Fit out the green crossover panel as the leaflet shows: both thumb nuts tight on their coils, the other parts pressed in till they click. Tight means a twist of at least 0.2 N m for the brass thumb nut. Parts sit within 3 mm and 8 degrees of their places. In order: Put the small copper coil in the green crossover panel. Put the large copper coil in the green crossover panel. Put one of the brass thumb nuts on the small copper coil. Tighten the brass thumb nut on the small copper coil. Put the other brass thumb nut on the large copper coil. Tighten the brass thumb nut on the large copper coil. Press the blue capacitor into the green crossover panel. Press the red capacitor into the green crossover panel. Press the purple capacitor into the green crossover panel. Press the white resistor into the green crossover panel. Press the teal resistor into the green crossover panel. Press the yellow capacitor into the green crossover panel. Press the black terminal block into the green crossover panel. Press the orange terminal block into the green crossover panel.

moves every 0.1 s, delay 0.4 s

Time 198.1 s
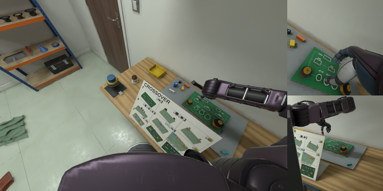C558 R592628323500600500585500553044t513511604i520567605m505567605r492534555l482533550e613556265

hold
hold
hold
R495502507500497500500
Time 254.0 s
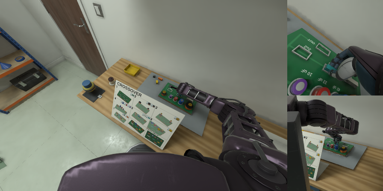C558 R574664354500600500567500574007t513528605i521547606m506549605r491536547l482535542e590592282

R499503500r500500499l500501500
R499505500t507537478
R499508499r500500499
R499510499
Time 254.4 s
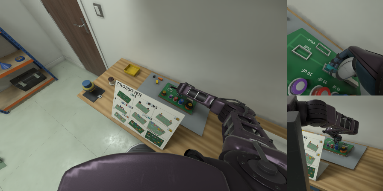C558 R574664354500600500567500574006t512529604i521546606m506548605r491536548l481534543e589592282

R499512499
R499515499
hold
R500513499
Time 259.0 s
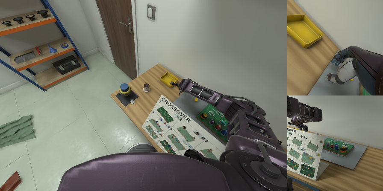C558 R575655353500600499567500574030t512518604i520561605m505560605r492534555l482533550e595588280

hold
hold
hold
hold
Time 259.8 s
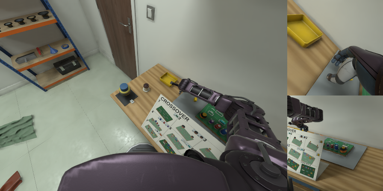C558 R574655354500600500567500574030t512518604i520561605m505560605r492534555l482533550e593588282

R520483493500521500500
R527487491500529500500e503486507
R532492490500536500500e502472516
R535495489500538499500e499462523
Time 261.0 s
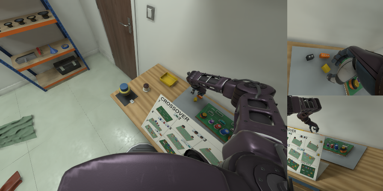C558 R601652346499600500599501485030t512518604i520561605m505560605r492534555l482533550e591572292

hold
hold
hold
R499507499
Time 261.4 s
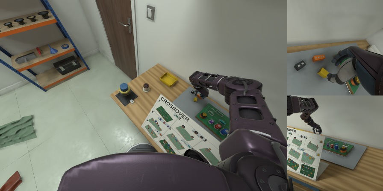C558 R605656344500600500596500471030t512518604i520561605m505560605r492534555l482533550e587573295

R499516498
R498523498
R498524499
R499521499
R499516499
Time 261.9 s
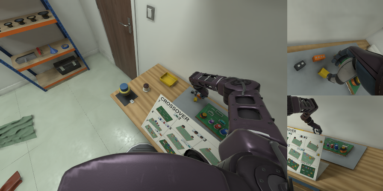C558 R605658344500600500596500471030t512518604i520561605m505560605r492534555l482533550e585576295

R499509499
hold
hold
hold
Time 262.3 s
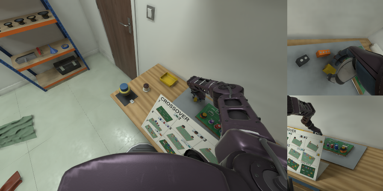C558 R605667344500600500596500471030t512518604i520561605m505560605r492534555l482533550e579583296

Rt500504500i500495500m500496500
hold
Ri500495500m500496500
Rt500503500i500495500m500496500
Ri500495500m500496500
Rt500503500i500495500m500496500
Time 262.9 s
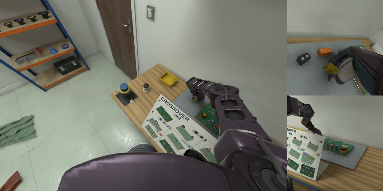C558 R605668344500600500596500471026t512520604i520559605m505559605r492534555l482533550e579584296

Rt500503500i500495500m500496500
Rt500503500i500495500m500496500
Rt500499500i500498500m500496500
Rt500501500m501500500
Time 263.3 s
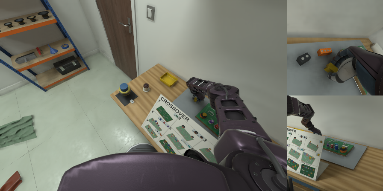C558 R605668344500600500596500471018t512523604i520553605m505554605r492534555l482533550e579584296

Rt501506499i499497499m500499499r500500499
Rt501512497i499495498m500498498r500500497l501500498
Rt502513497i499494498m499496498
Rm500495498
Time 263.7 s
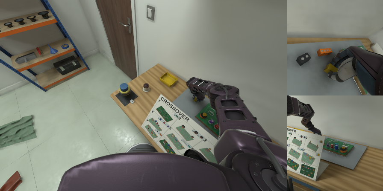C558 R605668344500600500596500471014t512523604i520549606m505550605r492534555l482533550e579584296

R500494498500499500500i498493498m500494498r500500498l501500498
R501485496500497500500r500500498
R506477489500490500500r500500498l500500498
R513474479500481500500
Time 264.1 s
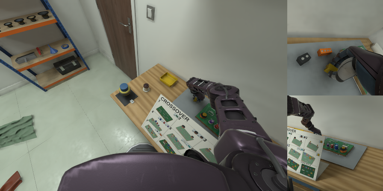C558 R605668344500600500596500471012t512526604i520549606m505551605r492534553l482533548e579584296

R518477469500472500500t501512496m499496498r500500498l500500498e553464465
R521482462500467500500e551468456
R520490460499465501500
R521495460499464501500r500501498l500501499
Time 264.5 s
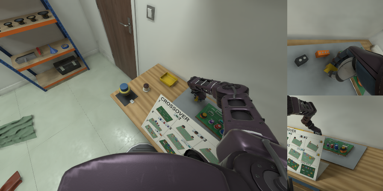C558 R607662342501600500598499479012t513525604i520549606m506550605r492534551l483533546e590575291

R520498463500466501500
R518502466500469500500e524495448
R515505471500475500500e516500459
R511508480500482500500t501511497r500501499l500501499e509501472
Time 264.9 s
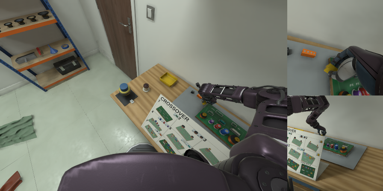C558 R615656329500600500597500522012t512526604i519549606m505550605r492533549l482533545e608565273

R506507489500489500500
R502504495500495500500
hold
R499500500
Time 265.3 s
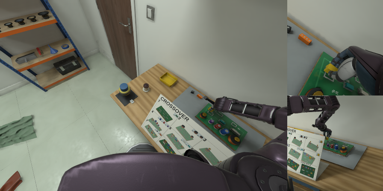C558 R622658317500600500582500557012t512526604i519549606m505550605r492534548l482534544e615564258

hold
R499500500500501500500
R500501501500505500500
R500502502500508500500
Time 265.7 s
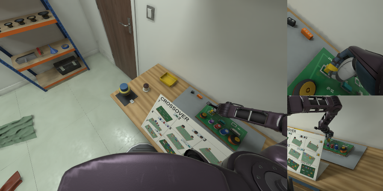C558 R623659314500600500578500563012t512525604i519549606m505550605r492535547l482535543e615564256

R500505502500507500500
R499507500
R499508499
R499506500
hold
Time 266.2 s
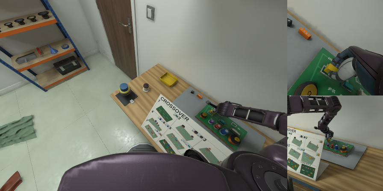C558 R623660315500600500582500557012t512525604i519549606m505550605r492535547l482535543e614565258

R499501500
hold
hold
Rt501515495i499492497m500495498r499501500
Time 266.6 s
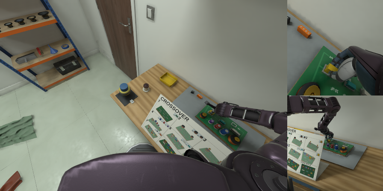C558 R623663315500600500583500556012t512525604i519549606m505550605r492535547l482535543e614567260

R499501500t503525490i498487495m500490496
R499502500t504530486i497484493m500487494
R499503500t504530486
R499504500t504531486i498483493m499486494
R500506500t505530486i499483492
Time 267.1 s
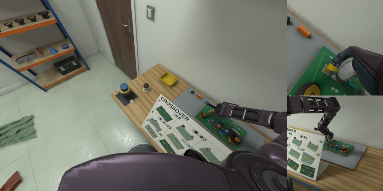C558 R623663315500600500583500556011t512525604i520549606m505550605r492536547l482535543e614567260

R500508500
R499510500i493487494
R498512500
R499513500i494486494m499487493
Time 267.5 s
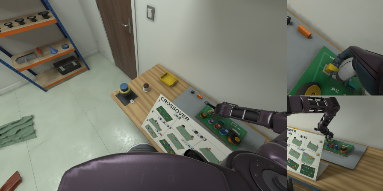C558 R624663315500600500583500556010t511526604i522547605m505549605r491536547l482535543e614567260

hold
hold
R500507498i500484493
R501502497
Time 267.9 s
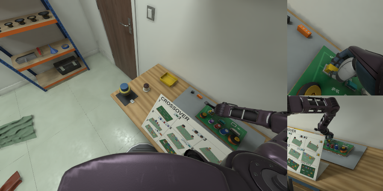C557 R624664316500600501583499556010t510526604i520547605m505549604r491536547l482535543e614568261

R501498498
R499495499
R498495499
hold
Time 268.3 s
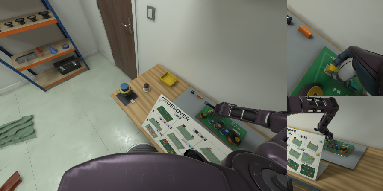C558 R624664316500600500583500556010t509525604i521547605m501549604r491536547l482535543e614568260

hold
Rt503525490i493488495m503489495
Rt501509498i497496499m501496499
Rt500499500i501501500m499501500
